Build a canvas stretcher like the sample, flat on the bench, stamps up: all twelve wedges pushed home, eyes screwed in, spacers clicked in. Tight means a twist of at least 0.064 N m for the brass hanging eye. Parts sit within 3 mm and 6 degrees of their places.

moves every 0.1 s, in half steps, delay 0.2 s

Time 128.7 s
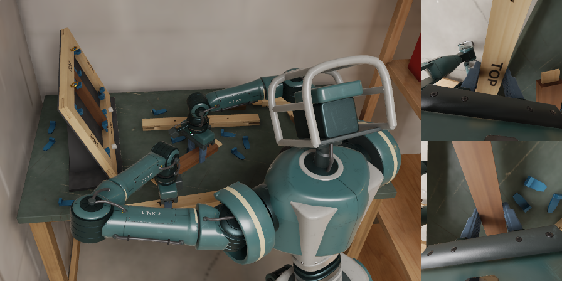C543 R500775525501600501431500572041e574707538 L479775472500600498478502597042e444705407

hold
hold
B503497496
B510490487
B518482477
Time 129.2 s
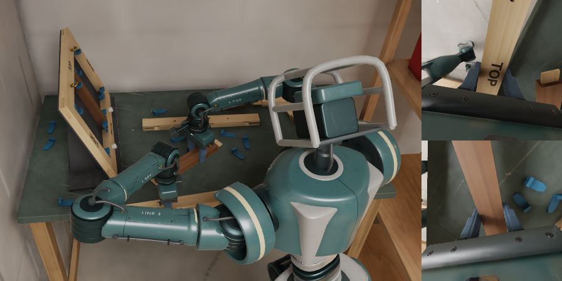C543 R500775525501600501431500572041e574707539 L479775472500600498478502597042e444705407

B523476471
B524475470
B521480474
B512488485
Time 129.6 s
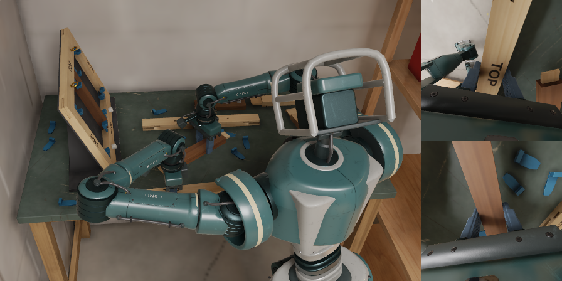C543 R508775539501600501435500576041e582707548 L484775487500600498484502599042e445705424

hold
hold
hold
hold
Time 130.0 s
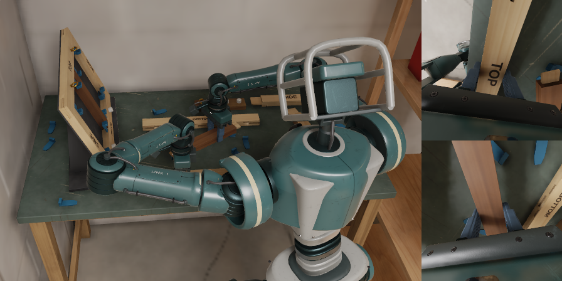C543 R516775551501600500439500580041e590708556 L489775501500600498489502599042e447705440

hold
hold
hold
B501502502
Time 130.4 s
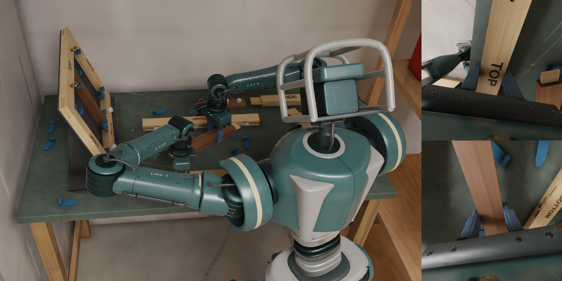C543 R515775550501600501439500579041e590707555 L488775500500600498489502599042e446705439

B503507510
B505514520
B508522530
B510528537
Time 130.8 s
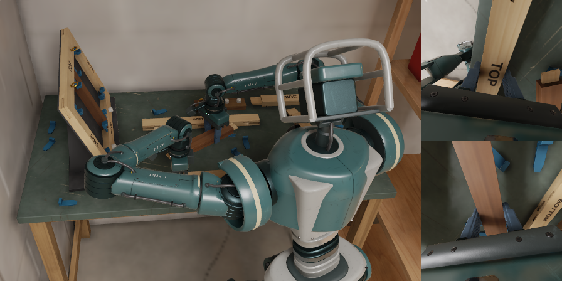C543 R512775548501600501438500578041e587707555 L486775498500600498487502599042e445705437

B510531542
B510531542
B510528539
B509524533
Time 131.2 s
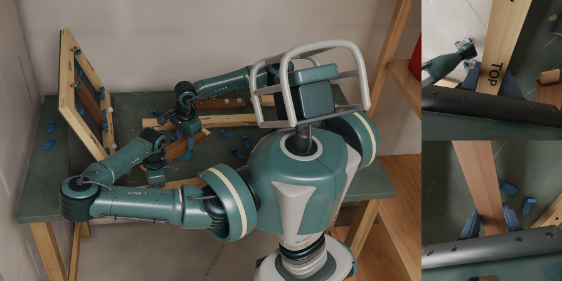C543 R487775537501600501429500570041e564707554 L467775484500600498475502597042e435705421

B506517524
B503510514
hold
hold
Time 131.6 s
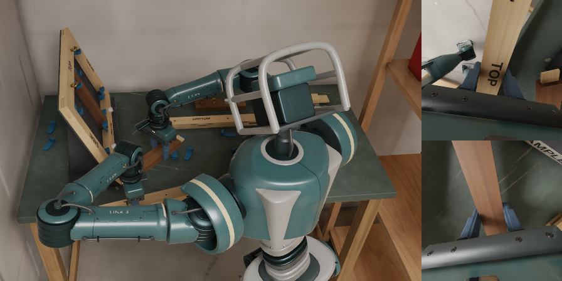C543 R469775527501600501423500564041e542707549 L454775472501600498466502594042e428705404

hold
hold
hold
B499498498
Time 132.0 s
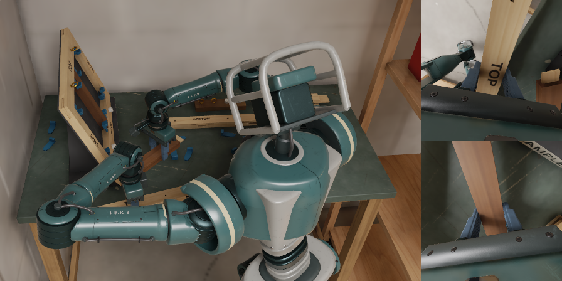C543 R469775527501600501423500563041e540707549 L455775472500600498466502594042e427705403

B497493490
B494486480
B491479470
B489473463
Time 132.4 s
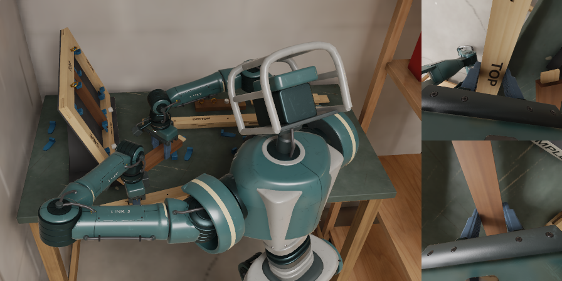C543 R473775529501600501424500565041e543707550 L457775474501600498468502595042e428705405

B488470459
B488470458
B488473461
B490477467
